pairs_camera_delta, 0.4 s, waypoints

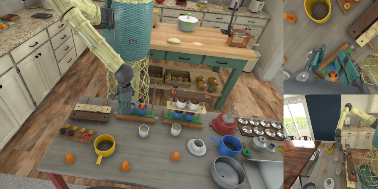R -95 77 906, -7 74 66, -38 -64 67, 40. Camera 1674, 7 -75 -66

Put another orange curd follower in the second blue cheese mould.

position x=-81 y=+44 z=-60 rotation rx=-0.4 ry=+2.1 rz=+1.8
